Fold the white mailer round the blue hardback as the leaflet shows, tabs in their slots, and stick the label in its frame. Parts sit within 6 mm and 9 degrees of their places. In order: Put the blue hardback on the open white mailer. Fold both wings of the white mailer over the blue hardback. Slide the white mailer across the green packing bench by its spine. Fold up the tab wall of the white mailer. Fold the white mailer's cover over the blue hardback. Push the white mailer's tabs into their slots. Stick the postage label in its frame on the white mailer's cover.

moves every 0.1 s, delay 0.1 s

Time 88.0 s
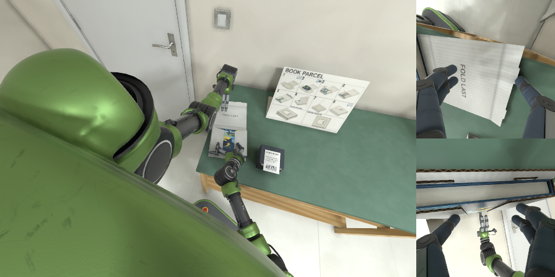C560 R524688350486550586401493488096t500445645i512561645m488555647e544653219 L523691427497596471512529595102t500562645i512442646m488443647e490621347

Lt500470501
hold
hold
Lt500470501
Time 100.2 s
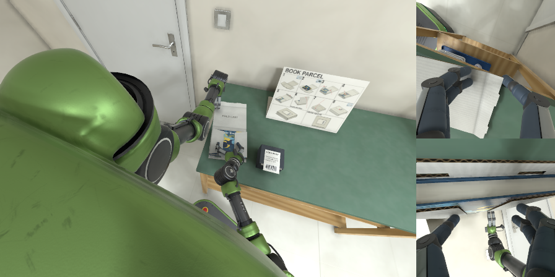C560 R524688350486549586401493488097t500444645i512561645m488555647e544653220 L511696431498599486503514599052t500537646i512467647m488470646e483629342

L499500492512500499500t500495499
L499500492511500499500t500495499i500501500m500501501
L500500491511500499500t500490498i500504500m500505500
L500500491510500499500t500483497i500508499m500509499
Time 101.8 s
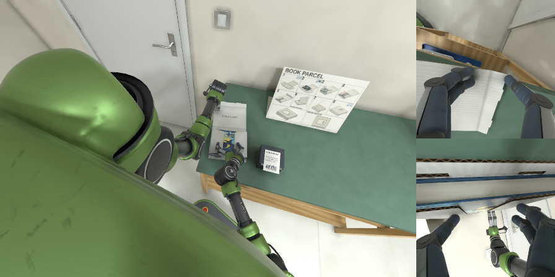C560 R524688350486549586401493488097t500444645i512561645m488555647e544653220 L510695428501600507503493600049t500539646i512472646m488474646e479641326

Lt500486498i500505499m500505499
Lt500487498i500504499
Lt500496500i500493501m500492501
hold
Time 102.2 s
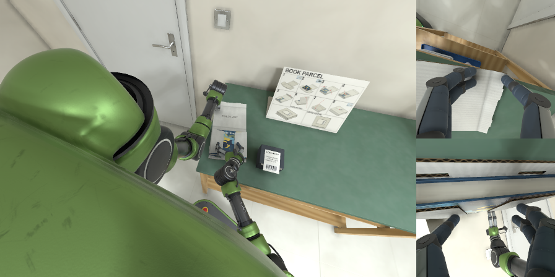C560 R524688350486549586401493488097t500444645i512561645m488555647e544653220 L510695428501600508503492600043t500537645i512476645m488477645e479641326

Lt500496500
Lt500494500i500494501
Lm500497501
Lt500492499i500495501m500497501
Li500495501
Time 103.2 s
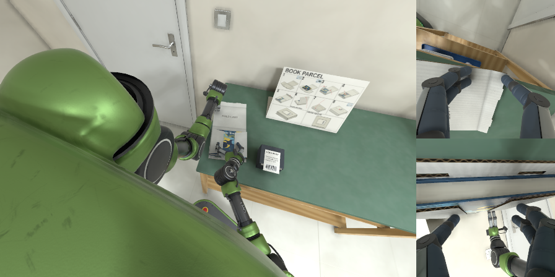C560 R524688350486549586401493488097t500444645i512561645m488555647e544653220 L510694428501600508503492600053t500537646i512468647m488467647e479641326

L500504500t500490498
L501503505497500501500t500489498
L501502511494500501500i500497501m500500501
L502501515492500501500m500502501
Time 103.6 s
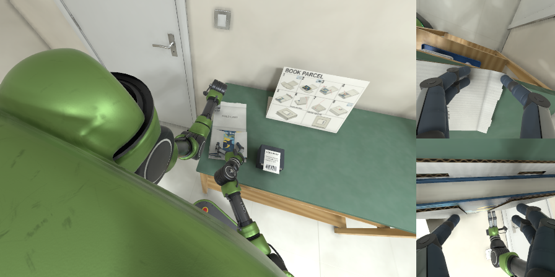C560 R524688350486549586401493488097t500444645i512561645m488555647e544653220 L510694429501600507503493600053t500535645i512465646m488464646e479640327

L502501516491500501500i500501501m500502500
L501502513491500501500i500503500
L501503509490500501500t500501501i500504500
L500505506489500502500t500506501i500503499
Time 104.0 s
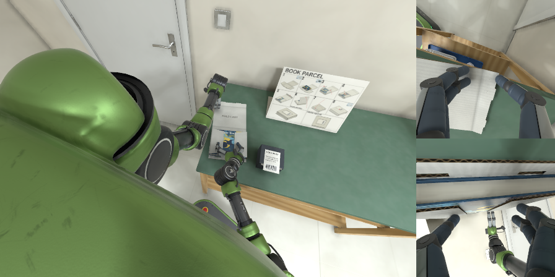C560 R524688350486549586401493488097t500444645i512561645m488555647e543653220 L511695433500600497503503600044t500526644i512464647m488466647e482634336

L500505504488500502500t500508502m500501500
L500505502489500501500
L500505500492500501500
L500504497495500501500
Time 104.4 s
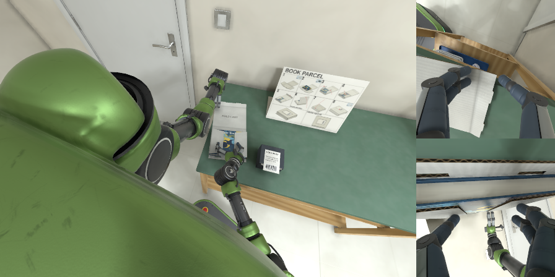C560 R524688350486549586401493488097t500444645i512561645m488555647e543653220 L511696434498599484503516599049t500533646i512467646m488467647e484626345

L500503495
L500503492499500500500m500499500
L500503490
L499503488
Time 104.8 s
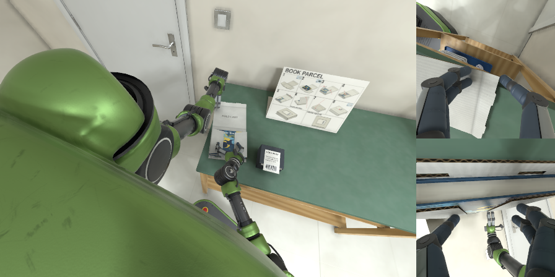C560 R524688350486549586401493488097t500444645i512561645m488555647e543653220 L511697433497598479503521598049t500534646i512467646m488469646e485624347

L499503488502500500500m500497500
L499503488503500500500t500498499m500497501
L499503487505500500500t500495499m500497501
L498503486506500499500t500493499m500496501
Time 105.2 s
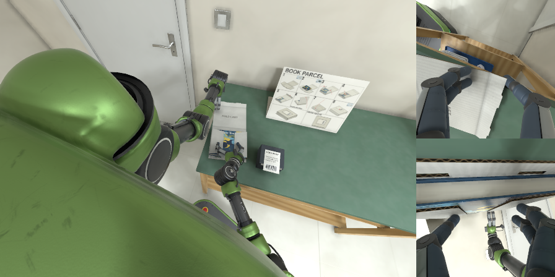C560 R524688350486549586401493488097t500444645i512561645m488555647e544653220 L510697429498598481503519598055t500540646i512467646m488469646e483629342

L498503486506500499500t500489499
L498503486506500500500t500486499
L498503487505500500500t500483498m500496501
L499503488t500480498
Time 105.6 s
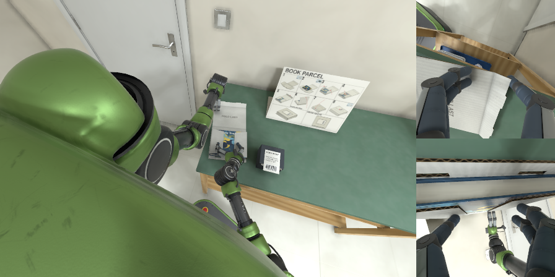C560 R524688350486550586401493488097t500445645i512562645m488555647e544653219 L510696427499599489503511599061t500546646i512468646m488468646e481635334

L500504490501500500500t500477498i500499501m500496502
Lt500475497
Lt500473496
Lt500472496
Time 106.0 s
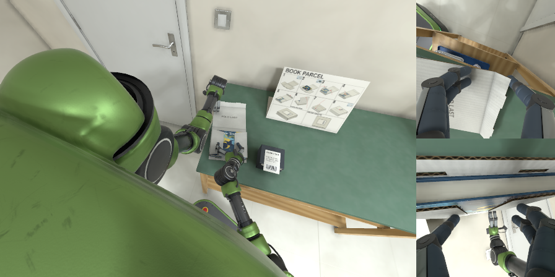C560 R524688350486550586401493488097t500444645i512561645m488555647e544653219 L510695426499600493502507600061t500544646i512467647m488467647e481637331

Lt500472496
Lt500474495m500497500
hold
Lt500484496
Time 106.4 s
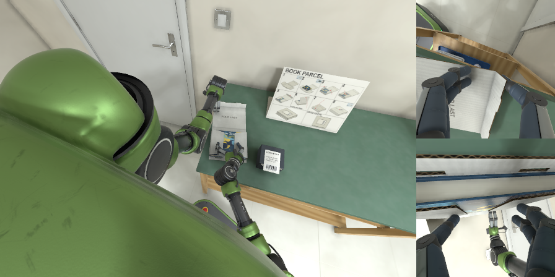C560 R524688350486550586401493488097t500444645i512562645m488555647e544653220 L510695425499600492503508600046t500530645i512466647m488467647e481637331

Lt500485496i500501499
Lt500486497
Lt500487497
Lt500488497
R503520499 Lt500489498m500497501
Lt500490498
Lt500491498
Lt500491498
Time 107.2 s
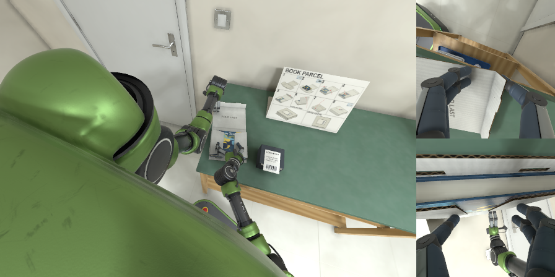C560 R524688350486550586401493488097t500444645i512561645m488555647e544653220 L510696425499600492503508600046t500530645i512467646m488467647e480637331

Lt500492499
Lt500492499
Lt500493499
hold
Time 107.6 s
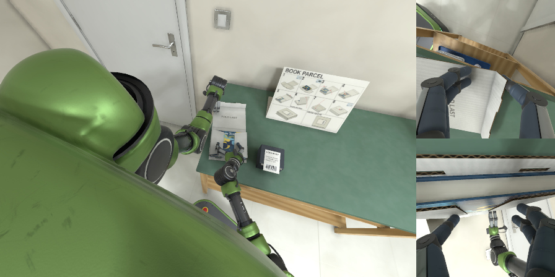C560 R524688350486550586401493488097t500444645i512561645m488555647e544653220 L510696425499600492503508600047t500531645i512467646m488467647e480637331

Lt500493499
Lt500494499
hold
Lt500494499
Lt500494499
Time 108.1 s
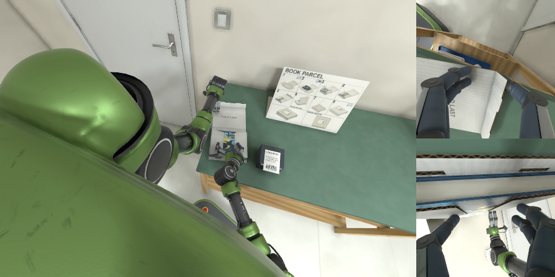C560 R524688350486550586401493488097t500444645i512561645m488555647e544653220 L510696425499600492503508600048t500532645i512467646m488467647e480637331

Lt500495499
hold
Lt500495499
hold
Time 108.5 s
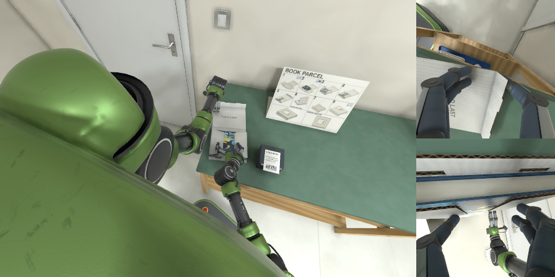C560 R524688350486550586401493488097t500444645i512561645m488555647e544653220 L510696425499600492503508600049t500533645i512467646m488468647e480637331

hold
Lt500495499
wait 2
Lt500495500m500495501
hold
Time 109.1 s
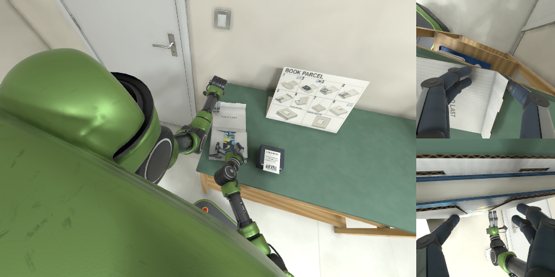C560 R524688350486550586401493488097t500444645i512561645m488555647e544653220 L510696425499600492503508600049t500534645i512467646m488468646e480637331

Lm500494501
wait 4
Lt500494499
hold
L501503497
L501500496
L501497495
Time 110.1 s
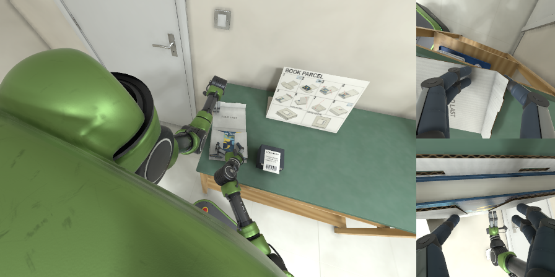C560 R524688350486550586401493488097t500444645i512561645m488555647e544653220 L510696425499600492503508600051t500534646i512467646m488466647e480638331

L503494493501500500500
L506494491t500493499m500502499
L509496488501501500500m500504499
L511498485501501500500
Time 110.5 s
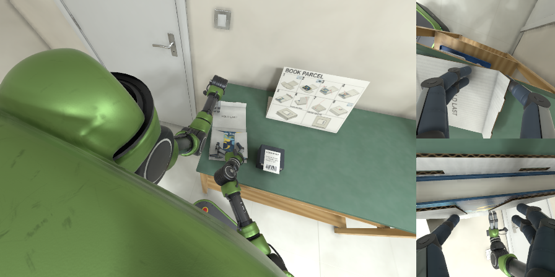C560 R524688350486550586401493488097t500444645i512561645m488555647e544653220 L510693423500600493502507600053t500536645i512467646m488464647e480638330

L512500484t500492499m500502500
L514502483t500490499i500499501m500501501
L515506482499500500500
L515508483498500500500t500485499
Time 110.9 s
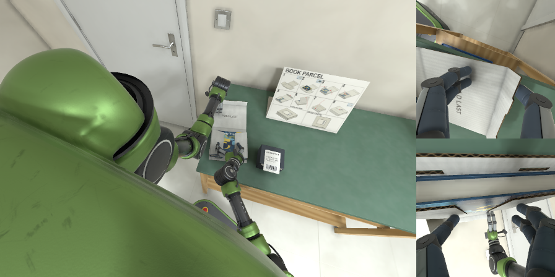C560 R524688350486550586401493488097t500444645i512561645m488555647e544653219 L514691420500600494503506600056t500541646i512467646m488468646e481640327

L513512484496500501500t500482498
L511513486495501501500t500479498m500498501
L508514488495501501500t500477497
L505514490496501501500t500475497
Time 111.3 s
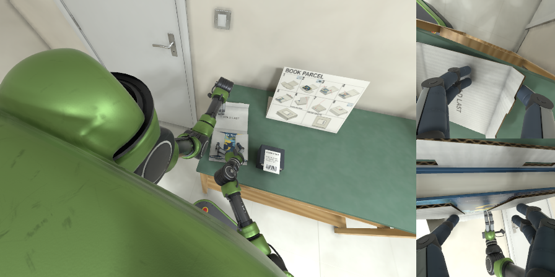C560 R524688350486550586401492488098t500443645i512561645m488555647e544653219 L517693417499599489503511599059t500543646i512467647m488468646e482640326

L503512491497500501500t500474496
Lt500472495i500501500m500499501
Lt500472495
Ri500493502m500499500 Lt500471494
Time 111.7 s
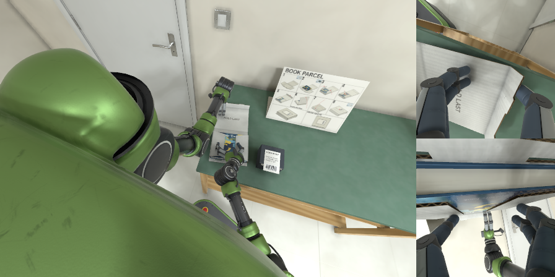C560 R524688350486550586401492488098t500443645i512561645m488555647e544653219 L518694417499599486503514599059t500541646i512465647m488466646e483638328

Rt500502501 Lt500470494i500503499
Lt500469494i500504500
Lt500469493m500502501
Lt500469493i500505500
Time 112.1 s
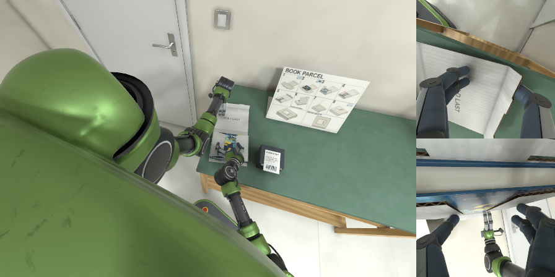C560 R524688350486550586401492488097t500444645i512561645m488554647e544653219 L518694417499599486503514599057t500538646i512464647m488464646e483638329

Lt500469492m500504501
Lt500469492i500507499m500505501
Lt500469492m500506501
Li500508499m500507501
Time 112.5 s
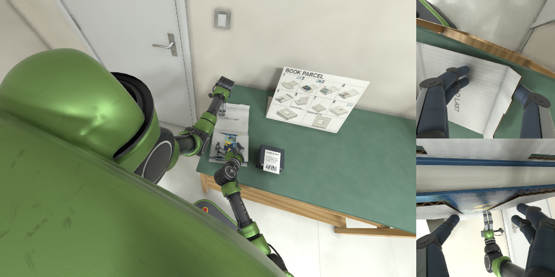C560 R524688350486550586401492488097t500444645i512562645m488554647e544653219 L518694417499599485503515599056t500537646i512465647m488463647e483638329

Lm500508501
Lt500469491m500509500
Li500507500m500510500
Lm500511500
Lt500469491
Lm500512500
Lm500513499
Lm500514499
hold
Lt500468490m500515498
Lm500516498
Lm500517498
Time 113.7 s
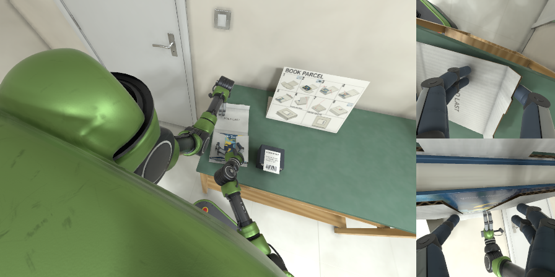C560 R524688350486550586401492488097t500444645i512562645m488554647e544653219 L518694417499599484503516599055t500536646i512466647m488463647e483638329

hold
Lm500518497
Li500508500m500519497
hold
Lm500519497
hold
hold
Lm500519497
hold
hold
hold
Li500509499
hold
hold
Lm500519497
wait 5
Lm500520496
hold
hold
Li500510498m500518497
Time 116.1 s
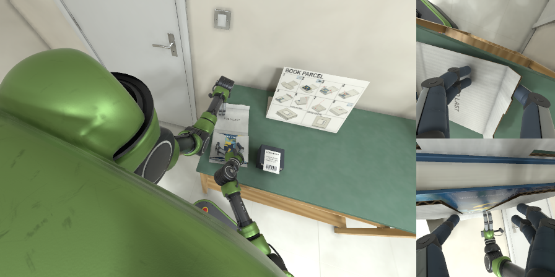C560 R524688350486550586401492488097t500444645i512562645m488554647e544653220 L518694417499599484503516599051t500536646i512466647m488469646e483638329

hold
Lm500517498
Li500508499m500516498
L500509494t500470491i500505500m500514499
L500507499502501501500i500504500
L499506504t500472492i500501501m500511500
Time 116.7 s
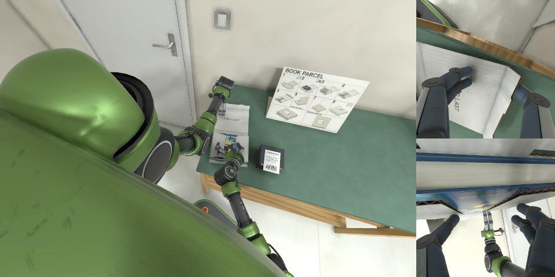C560 R524688350486550586401492488097t500444645i512562645m488554647e544653220 L518694417499599484503516599050t500536645i512469646m488469646e483638329

L500504508503501501500t500474492i500500501m500510500
L501502511t500478493i500499500m500509500
L502501513504502501500t500484494i500499500m500509500
Rt500502500 L504500514505503501500t500487495i500502500m500513499
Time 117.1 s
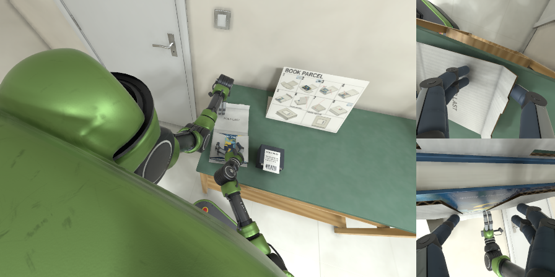C560 R524688351486549586401492488097t500444645i512562645m488554647e543653220 L518694419499598482503518598048t500527644i512463647m488462647e484636333

Ri500492501 L507500515505503500500t500497498i500499500m500511499
L510500513504503500500i500501500m500514499
L513499509503503500500t500511503i500493500m500504500
Rt500501501 L516499504502503500500t500506502i500501500m500507499
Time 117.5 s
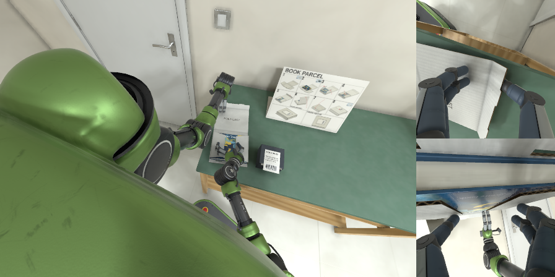C560 R524688350486549586401492488097t500444645i512562645m488554647e543653220 L519693423499599484507516598041t500522642i512462647m488467647e485633336

Ri500492502 L520499500502503500500t500517503i500493500m500490500
L524499497501503500500t500510502i500503500m500494500
Ri500493502m500501500 L525500494t500517501i500494499m500485500
L524500493500503499500t500506501i500501500m500495500
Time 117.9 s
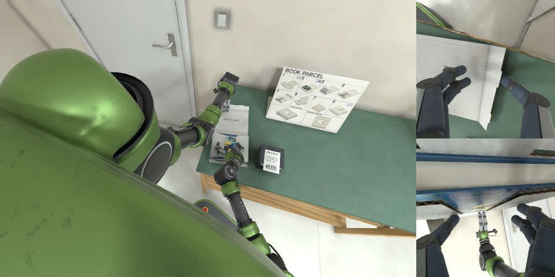C560 R524688350486549586401492488097t500444645i512562645m488554647e543653220 L526693424498599486510514598058t500536645i512458647m488464647e488631337

L521501492500503499500t500511500i500492500m500489500
Rt500500501 L517501493t500505500i500496500m500495500
L513501493t500512500i500488500m500487500
L509501494t500512500i500488500m500488500
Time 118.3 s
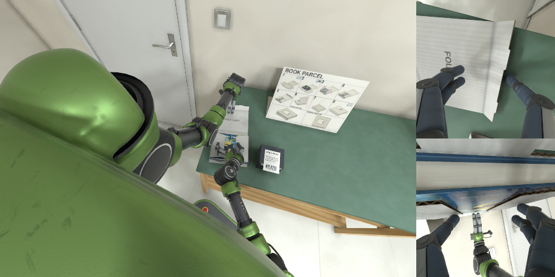C560 R524688350486549586401492488097t500444645i512562645m488555647e543653220 L533692421498599486514514598077t500548646i512454647m488454647e491631336

L505501496
L503501498
L501500500500501500500
hold
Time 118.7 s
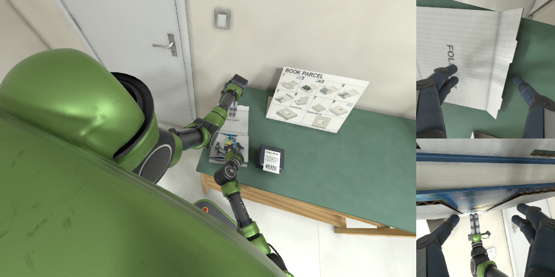C560 R524688350486549586401492488097t500444645i512562645m488555647e543653220 L536692419498599486514514598099t500559646i512442647m488443647e492631335

hold
hold
hold
L501502495498500500500
L502503490
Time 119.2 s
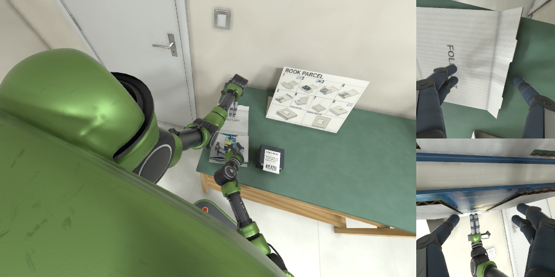C560 R524688350486549586401492488097t500444645i512562645m488555647e543653220 L536692419498599486515514598100t500559646i512442647m488443647e492631335

L501503486497500500500
L500501486497500501500
L498499487
L498498487t500499500
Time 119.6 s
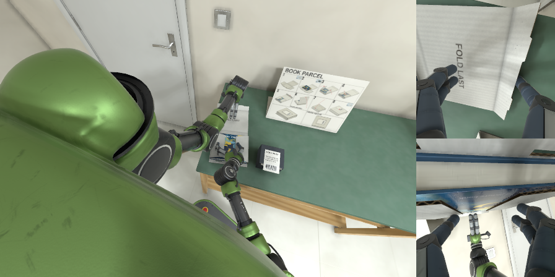C560 R524688350486549586401492488097t500444645i512562645m488555647e543653220 L536692415498599484515517598102t500561645i512442647m488443647e492633333

L498497487500500500500
L498497487501500500500t500493501
L498499486503500500500t500491501
L498500486504500499500t500489502
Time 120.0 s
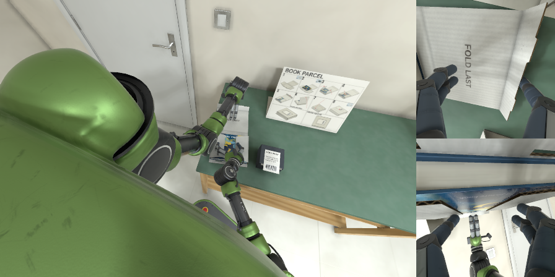C560 R524688350486549586401492488097t500444645i512562645m488555647e543653220 L535691411498599485514515598107t500567644i512442647m488443647e490636329

L498502486504501499500t500487502
L498503488503501499500t500485503
L498504491502500500500t500484503
Lt500484503
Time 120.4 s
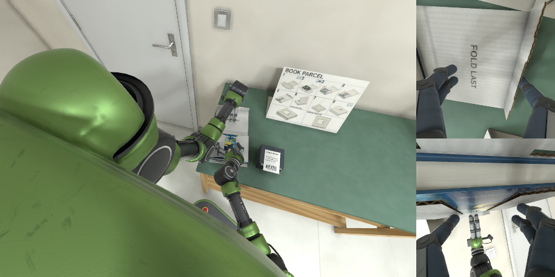C560 R524688350486549586401492488097t500444645i512562645m488555647e543653220 L535690407499600491515509598106t500565644i512442647m488443647e488640323

Lt500483503
Lt500483503
Lt500483502
L499503496499500500500t500484502
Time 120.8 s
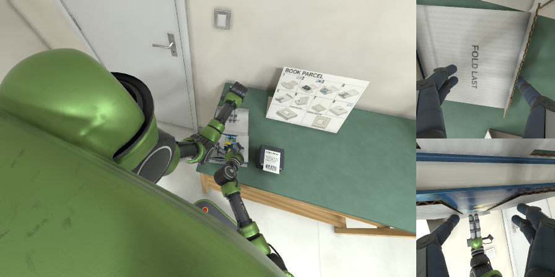C560 R524688350486549586401492488097t500444645i512562645m488555647e543653220 L535690407499600492515508599102t500561645i512442647m488443647e487641322

hold
Lt500485502
hold
hold
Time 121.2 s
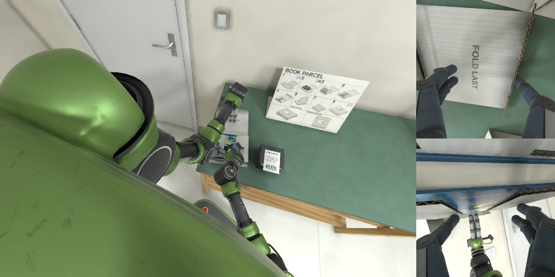C560 R524688350486549586401492488097t500444645i512562645m488555647e543653220 L535690407499600492515508599100t500559646i512442647m488443647e487641321

hold
hold
hold
L499506493502500500500
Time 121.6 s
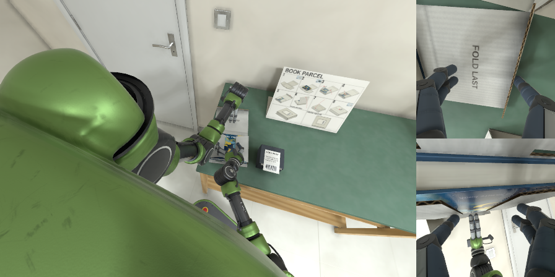C560 R524688350486549586401492488097t500444645i512562645m488555647e543653220 L535690407499600492515508599099t500559646i512442647m488443647e487641321

L498508489504500500500
L497510485505500500500
L497509485503500500500t500486501
L498511487499500500500
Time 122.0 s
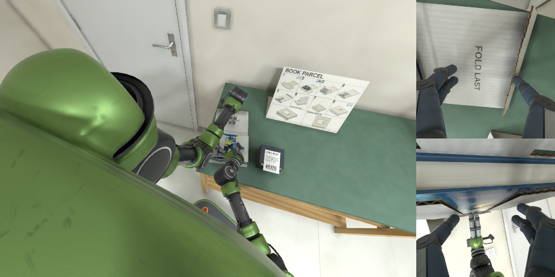C560 R524688350486549586401492488097t500444645i512562645m488555647e543653220 L534692404500600498515502599099t500559646i512442647m488443647e485643317

L498512490496500501500t500487501
Rt500501501m500499500 L499512494493500501500t500489501
Rt500502501i500492502 L499510497492500501500t500491501
L500509498493500501500t500493501
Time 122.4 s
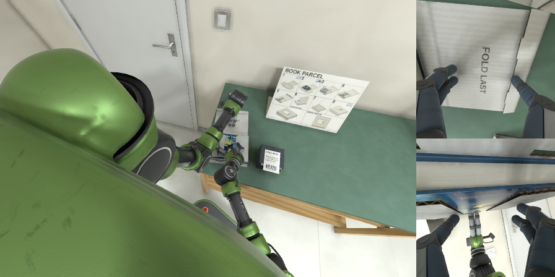C560 R524688351486549586401492488097t500444645i512562645m488555647e543653220 L534694402500600496515504599095t500555646i512442647m488443647e484645315

Rt500503500m500499500 L500509498494500501500t500494501
Ri500491501 L499510498t500495501
Rm500499500 Lt500496501
Rt500503501i500492501
Rt500502501 Lt500497501
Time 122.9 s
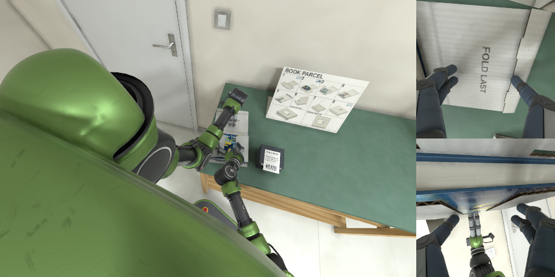C560 R524688351486549586401492488097t500444645i512562645m488554647e544653221 L534694402500600493515507599095t500555646i512442647m488443647e485644317

Rm500501500 Lt500498501
Rt500501501i500493502 L500510500t500499501
L501506506496500501500t500499501
L502502514498500501500t500500501
L503501521500500501500t500502500
L503499524502500500500i500503500m500502500
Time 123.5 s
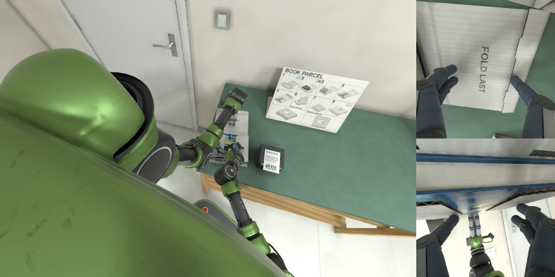C560 R524688351486549586401492488097t500443645i512561646m488554647e544653221 L535693404499600493515507599094t500553647i512442647m488443647e486643319

L503501522503500500500t500498499i500501500m500501500
Ri500493501 L503501519504500499500t500494500i500503500m500503500
L502502514504500499500i500503500m500503500
L501502509503500499500t500494500i500505500m500505500
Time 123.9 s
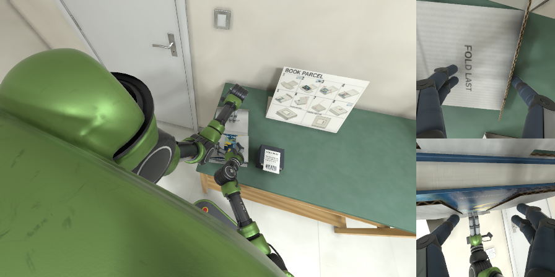C560 R524688350486549586401492488097t500444645i512562645m488554647e543653220 L535693410499600497515503599092t500553646i512443647m488444647e487641322

L501501506t500493499i500506500m500506500
L501501505t500498500i500504500m500504500
L501501505i500504500m500504500
L501502505t500498500i500504500m500504500
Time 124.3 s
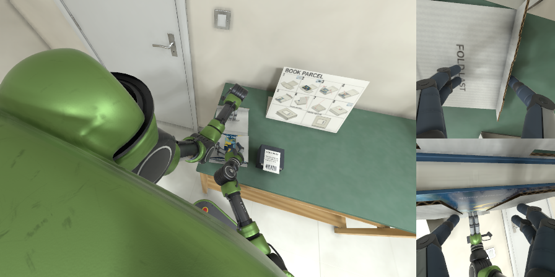C560 R524688350486549586401492488097t500444645i512562645m488554647e543653220 L536693413500600500515500599080t500546646i512449647m488449647e488640323

L501501505i500504500m500504500
L501501505t500496500i500504500m500504500
L500501506t500496500i500504500m500504500
L500502506t500495500i500504500m500504500
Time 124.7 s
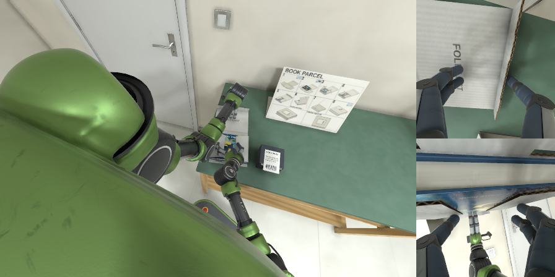C560 R524688350486549586401492488097t500444645i512562645m488554647e543653220 L536693414500600500515500599074t500544646i512453647m488454647e488639324

L501502505t500495500i500505500m500505500
L501502505t500495500i500508500m500508500
L501501505t500495500i500505500m500505500
L501501505t500495500i500505500m500505500
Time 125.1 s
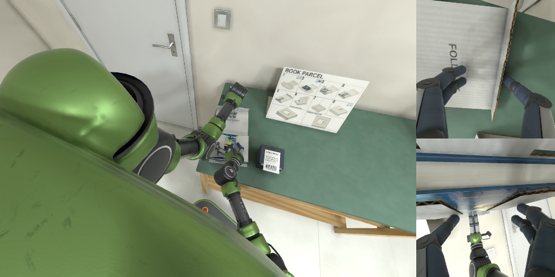C560 R524688350486549586401492488097t500444645i512562645m488554647e543653220 L536694416500600500515500599063t500539646i512459647m488459647e489639325

L501501505t500495500i500505500m500505500
L501502505t500495500i500505500m500505500
L501502505t500495500i500505500m500505500
L501501505t500494500i500505500m500505500
